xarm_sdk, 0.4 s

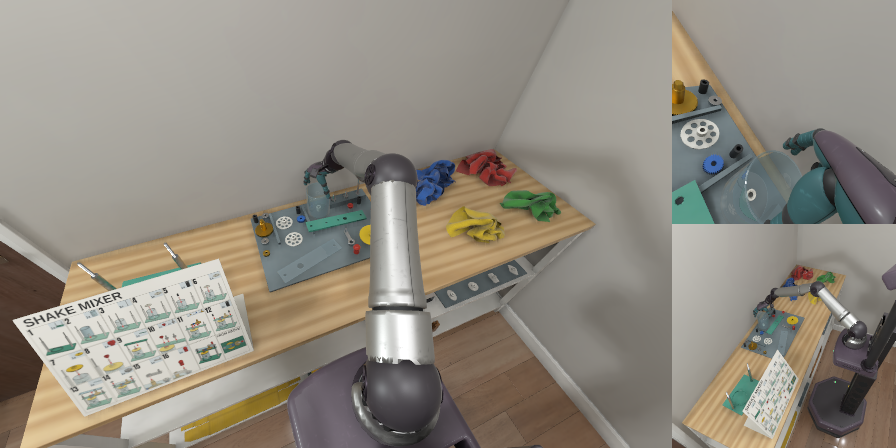R 776 -104 133, 0 1 -100, 91 41 0, 96, tips 15 -12 123, 24 105 124, 6 106 125, -10 40 67, -21 39 60. Base. Camera 16 124 833, 61 -24 -75, -37 -93 0
arm.set_servo_cartesian([775.7, -104.1, 132.9, 180.0, -0.4, 114.4])
arm.set_gripper_position(850)
arm.move_thumb(15.1, -12.3, 123.0)
arm.move_index(23.8, 105.4, 124.3)
arm.move_middle(6.1, 106.3, 125.3)
arm.move_ring(-10.0, 40.0, 66.6)
arm.move_little(-21.0, 38.7, 59.8)
base.move(0.0, 0.0, 0.0)

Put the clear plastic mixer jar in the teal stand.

arm.set_servo_cartesian([775.8, -103.7, 119.0, 179.9, -0.4, 114.5])
arm.set_gripper_position(795)
arm.move_thumb(15.1, -5.9, 124.4)
arm.move_index(23.7, 96.1, 124.9)
arm.move_middle(6.1, 100.0, 125.3)
arm.move_ring(-10.1, 40.2, 66.4)
arm.move_little(-20.7, 38.6, 59.8)
